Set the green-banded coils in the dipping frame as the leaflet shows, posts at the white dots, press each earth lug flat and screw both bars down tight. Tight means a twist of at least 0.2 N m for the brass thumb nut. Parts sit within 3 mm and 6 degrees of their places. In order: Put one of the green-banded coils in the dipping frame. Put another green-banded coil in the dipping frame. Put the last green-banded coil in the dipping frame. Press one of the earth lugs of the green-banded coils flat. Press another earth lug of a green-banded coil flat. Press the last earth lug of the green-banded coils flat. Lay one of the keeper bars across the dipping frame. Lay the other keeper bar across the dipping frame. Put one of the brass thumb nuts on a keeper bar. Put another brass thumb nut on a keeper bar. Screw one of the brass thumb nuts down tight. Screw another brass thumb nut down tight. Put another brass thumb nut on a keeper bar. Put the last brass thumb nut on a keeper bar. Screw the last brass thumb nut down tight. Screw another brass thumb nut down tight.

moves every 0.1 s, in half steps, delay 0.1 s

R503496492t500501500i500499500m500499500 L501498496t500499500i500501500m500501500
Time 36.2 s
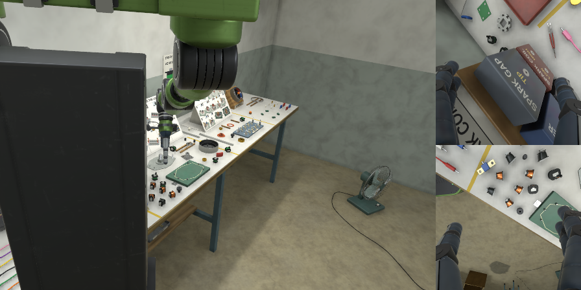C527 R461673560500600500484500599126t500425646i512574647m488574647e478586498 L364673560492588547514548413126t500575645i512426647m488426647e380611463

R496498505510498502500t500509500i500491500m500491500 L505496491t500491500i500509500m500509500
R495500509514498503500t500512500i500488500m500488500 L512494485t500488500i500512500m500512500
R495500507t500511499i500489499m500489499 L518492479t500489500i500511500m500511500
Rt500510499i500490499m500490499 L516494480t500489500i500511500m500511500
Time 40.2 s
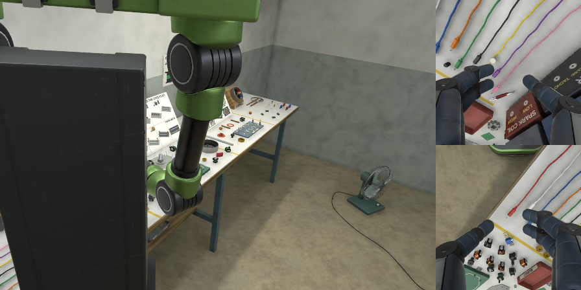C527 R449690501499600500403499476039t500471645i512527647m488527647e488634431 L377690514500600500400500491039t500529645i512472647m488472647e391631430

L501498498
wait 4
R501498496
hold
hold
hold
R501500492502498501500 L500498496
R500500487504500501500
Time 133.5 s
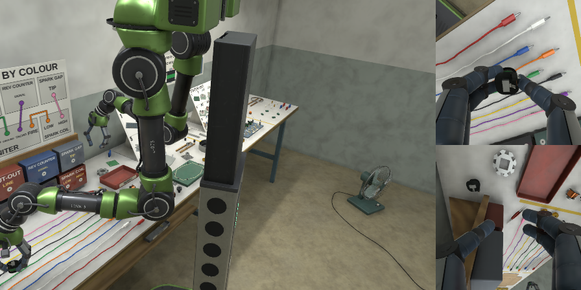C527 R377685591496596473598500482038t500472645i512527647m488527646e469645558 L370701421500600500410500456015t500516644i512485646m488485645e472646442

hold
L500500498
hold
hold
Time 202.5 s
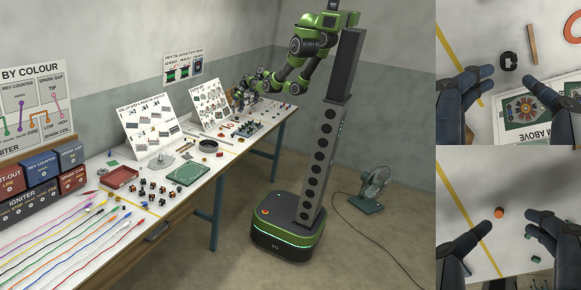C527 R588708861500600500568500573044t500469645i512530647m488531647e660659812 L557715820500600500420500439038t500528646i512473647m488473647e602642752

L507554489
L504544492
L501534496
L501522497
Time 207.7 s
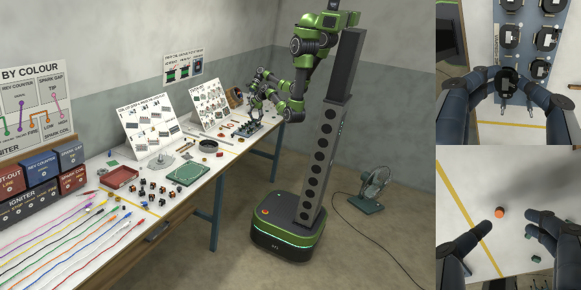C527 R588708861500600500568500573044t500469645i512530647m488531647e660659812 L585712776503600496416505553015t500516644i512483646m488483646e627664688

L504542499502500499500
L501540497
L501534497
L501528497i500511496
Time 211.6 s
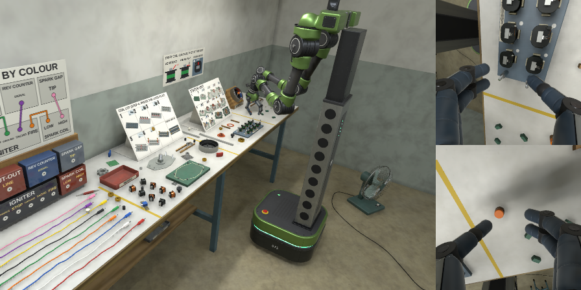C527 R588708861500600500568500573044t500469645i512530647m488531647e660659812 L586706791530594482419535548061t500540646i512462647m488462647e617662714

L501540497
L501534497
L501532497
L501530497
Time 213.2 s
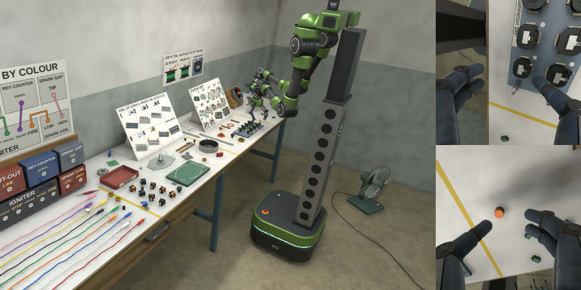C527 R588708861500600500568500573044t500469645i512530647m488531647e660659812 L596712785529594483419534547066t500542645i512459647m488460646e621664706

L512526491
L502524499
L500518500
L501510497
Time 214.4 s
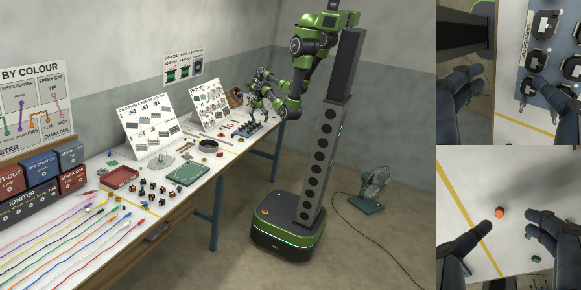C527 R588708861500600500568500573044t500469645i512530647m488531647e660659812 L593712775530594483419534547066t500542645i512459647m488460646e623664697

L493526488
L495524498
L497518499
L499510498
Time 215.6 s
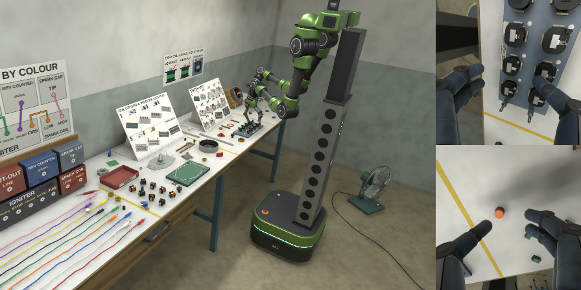C527 R588708861500600500568500573044t500469645i512530647m488531647e660659812 L582712778530594482419535547066t500542645i512459647m488460646e621664702

L487524505
L496522501
L497516499
L501510497
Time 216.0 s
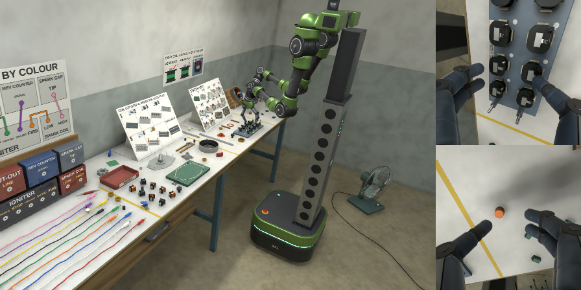C527 R588708861500600500568500573044t500469645i512530647m488531647e660659812 L579716780529594483419534547066t500542645i512459647m488460646e619663706

L503490497
L504472492
L493468475
L477472455
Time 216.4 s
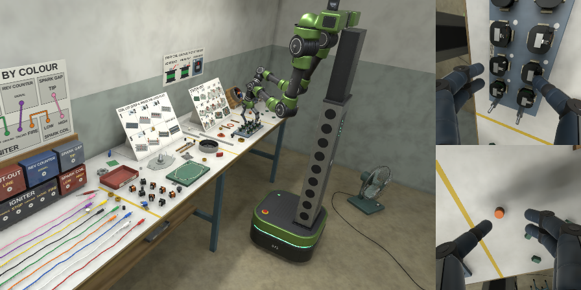C527 R588708861500600500568500573044t500469645i512530647m488531647e660659812 L579714779529594483419534547066t500542645i512459647m488460646e619663705

L465486438
L463498433
L472502446
hold
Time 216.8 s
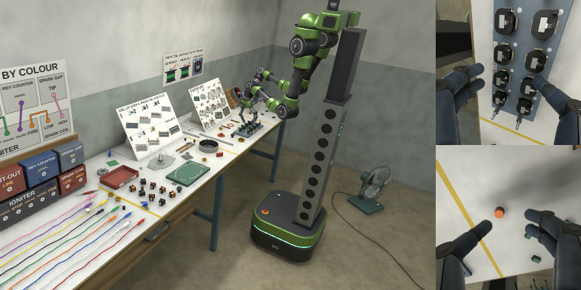C527 R588708861500600500568500573044t500469645i512530647m488531647e660659812 L574712771530594483419534547066t500542645i512459647m488460646e620664702

hold
hold
hold
L501510497
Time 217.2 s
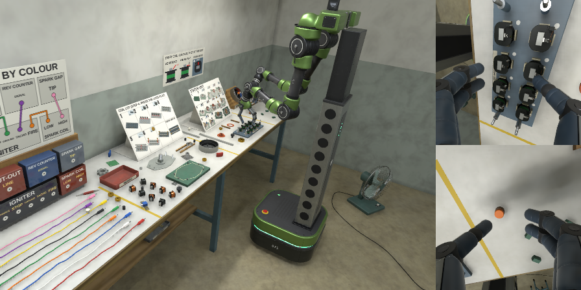C527 R588708861500600500568500573044t500469645i512530647m488531647e660659812 L573712768530594483419534547066t500542645i512459647m488460646e621664700

L501520497
L500526500
L498524501
L498516501
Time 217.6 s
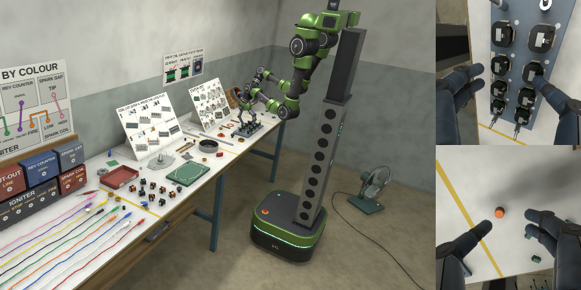C527 R588708861500600500568500573044t500469645i512530647m488531647e660659812 L573715768530594483419534547066t500542645i512459647m488460646e621664700

hold
L503490497
L510472492
L530466483
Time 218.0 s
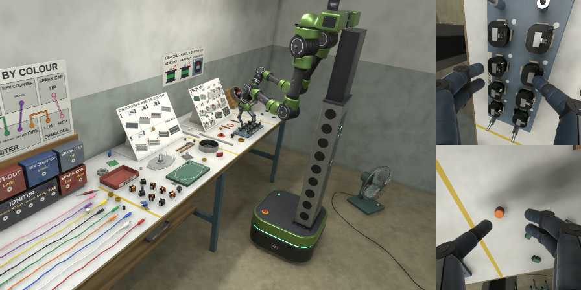C527 R588708861500600500568500573044t500469645i512530647m488531647e660659812 L573716768529594483419534547066t500542645i512459647m488460646e621664700

L551472471
L568486458
L573500454
L557512464
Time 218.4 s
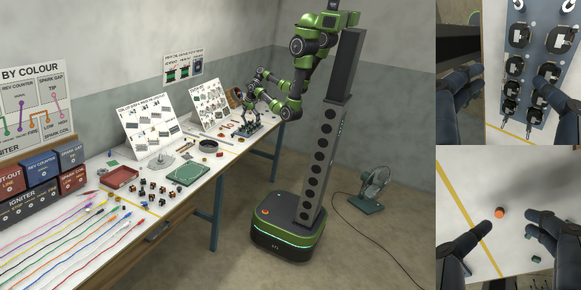C527 R588708861500600500568500573044t500469645i512530647m488531647e660659812 L580712764529594483419534547066t500542645i512459647m488460646e624664695

L533522479
L512526493
L502526499
L500518500
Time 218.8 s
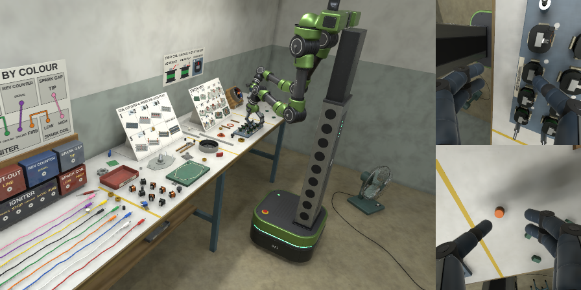C527 R588708861500600500568500573044t500469645i512530647m488531647e660659812 L585715761529594483419534547066t500542645i512459647m488460646e628664689

L501510497
L503490497
L503474490
L492468473
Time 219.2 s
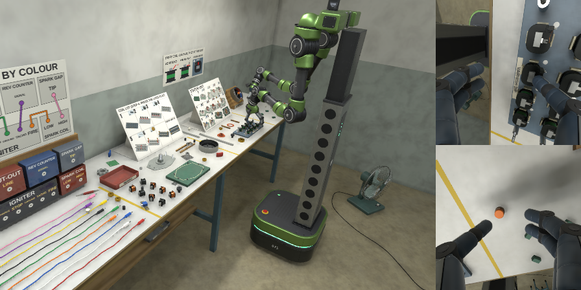C527 R588708861500600500568500573044t500469645i512530647m488531647e660659812 L585716761529594483419534547066t500542645i512459647m488460646e628664689

L477472455
L465486438
L463498435
L473512448
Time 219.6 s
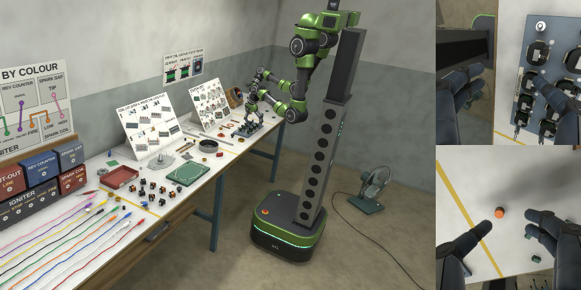C527 R588708861500600500568500573044t500469645i512530647m488531647e660659812 L582712755530594483419534547066t500542645i512459647m488460646e630664687

L485522469
L493526488
L497524497
L497518499
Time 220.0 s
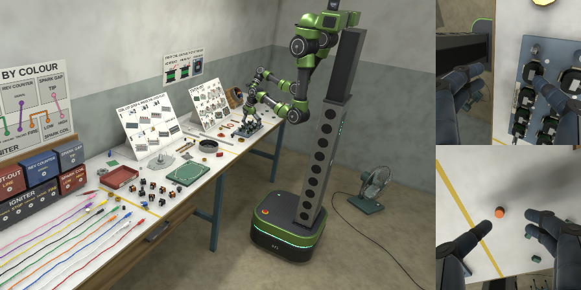C527 R588708861500600500568500573044t500469645i512530647m488531647e660659812 L579715750530594483419534547066t500542645i512459647m488460646e632663686

L501510497
L503490497
L501474497
L481468511
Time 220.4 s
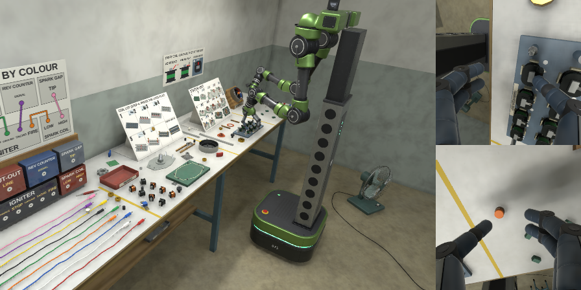C527 R588708861500600500568500573044t500469645i512530647m488531647e660659812 L579715750529594483419534547066t500542645i512459647m488460646e632663685

L455472527
L433484539
L428498541
L445510531
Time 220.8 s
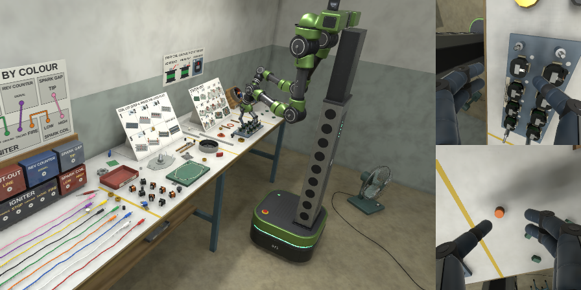C527 R588708861500600500568500573044t500469645i512530647m488531647e660659812 L572712754530594483419534547066t500542645i512459647m488460646e628664690

L468522518
L488526507
L496524501
L498516501
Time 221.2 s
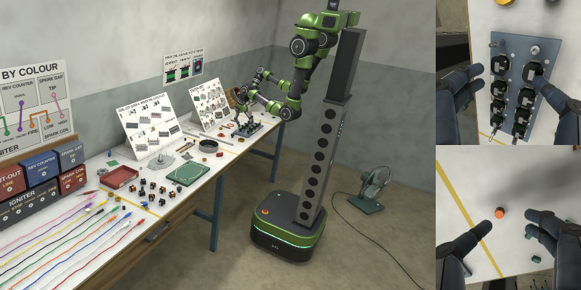C527 R588708861500600500568500573044t500469645i512530647m488531647e660659812 L566715757530594483419534547066t500542645i512459647m488460646e623664696

L501510497
L503490497
L507472495
L505454496
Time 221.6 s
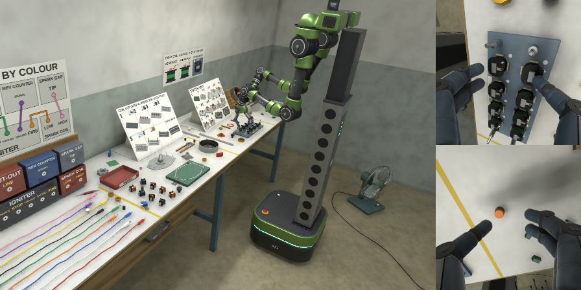C527 R588708861500600500568500573044t500469645i512530647m488531647e660659812 L566716757529594483419534547066t500542645i512459647m488460646e623664696

L503446497
L501452497
L500460500
L500474500
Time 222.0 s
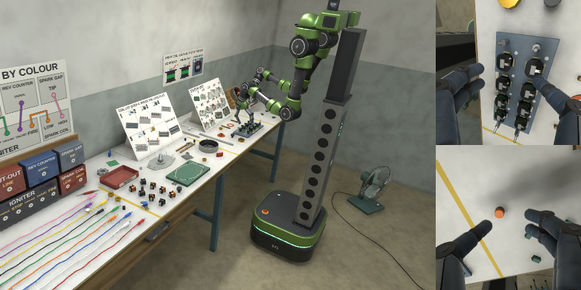C527 R588708861500600500568500573044t500469645i512530647m488531647e660659812 L567708757529594483419534547066t500542645i512459647m488460646e623664696

hold
hold
hold
hold
L487498488498488505500
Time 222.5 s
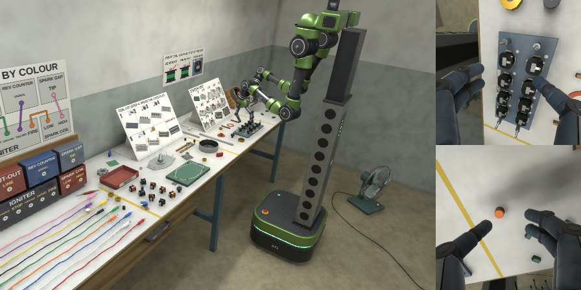C527 R588708861500600500568500573044t500469645i512530647m488531647e660659812 L566706757530594483419534547066t500542645i512459647m488460646e623664697

L470496475495472510500
L442494453490442521500
L416492435489418529500
L392494416488394536500
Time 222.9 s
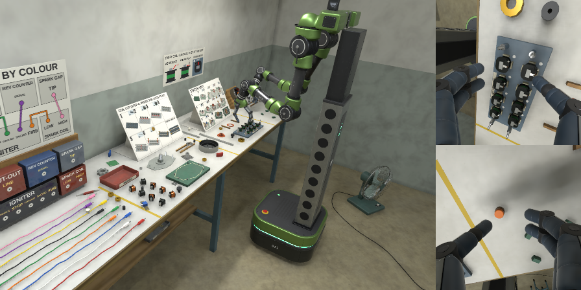C527 R588708861500600500568500573044t500469645i512530647m488531647e660659812 L563706754528595484412532536066t500542645i512459647m488460646e623664697

L376496405488378538500
L367506398491368539500
L366514396494366536500
L371522398497372533500
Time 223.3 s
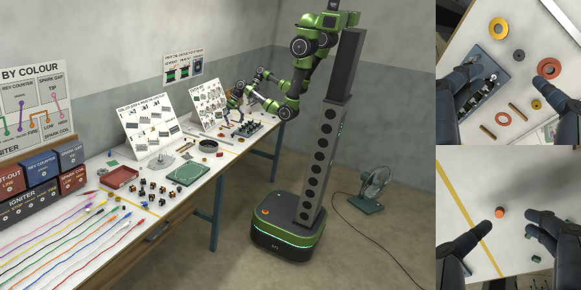C527 R588708861500600500568500573044t500469645i512530647m488531647e660659812 L545705741517598492404515477066t500542645i512459647m488460646e620664698

L383524407500382530500
L407520426502406523500
L433516446502432516500
L460508468502460510500
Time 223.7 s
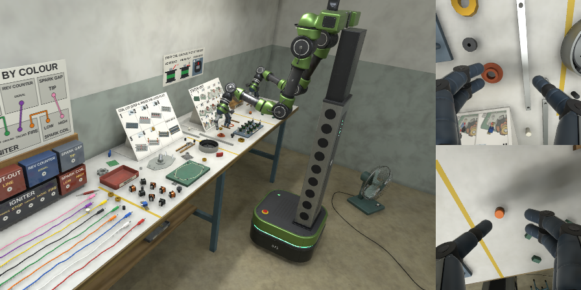C527 R588708861500600500568500573044t500469645i512530647m488531647e660659812 L526709727504600499436502423066t500542645i512459647m488460646e611663702

L483504483
hold
hold
hold
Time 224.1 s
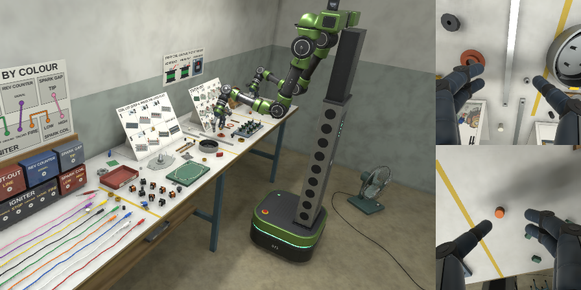C527 R588708861500600500568500573044t500469645i512530647m488531647e660659812 L521710723500600501450501413066t500542645i512459647m488460646e608662703

Lm500499500
Lt500505501i500495501m500495501
Lt500515503i500484502m500484503
Lt500524502i500474501m500478502
Lt500523500i500474499m500473499
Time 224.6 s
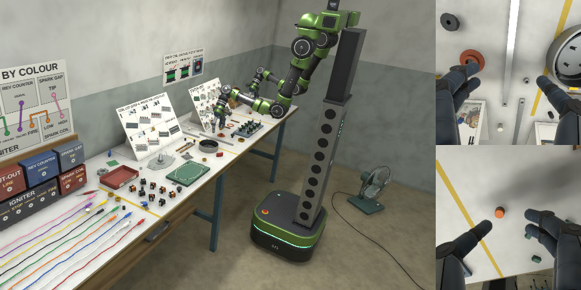C527 R588708861500600500568500573044t500469645i512530647m488531647e660659812 L521710723500600500450500413087t500553648i512449649m488449649e608662703

Lt500518497i500482497m500481497
Li500492498
hold
hold
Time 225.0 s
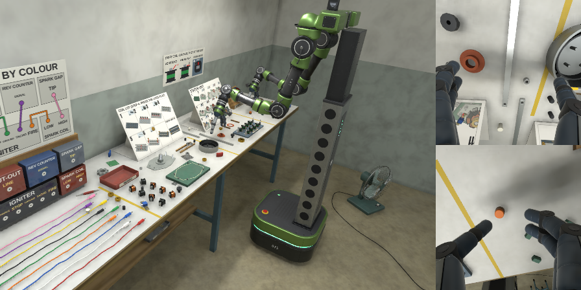C527 R588708861500600500568500573044t500469645i512530647m488531647e660659812 L521710723500600500450500413126t500574646i512427647m488427647e608662703

L502502499t500496500i500504500m500504500
L502506499t500488500i500512500m500512500
L502512499t500488500m500512500
L502516499t500489500i500510500m500511500
L501522497t500489500i500510500m500511500
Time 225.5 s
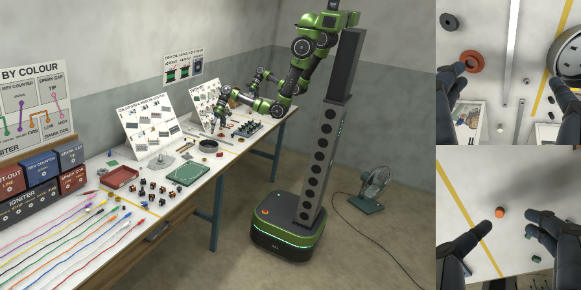C527 R588708861500600500568500573044t500469645i512530647m488531647e660659812 L521711723500600500450500413111t500565646i512437647m488437647e608662703

L501524497t500489500i500511500m500511500
L501528497t500489500i500510500m500511500
L502528499t500489498i500511499m500511497
L502528499t500489493i500511495m500511493
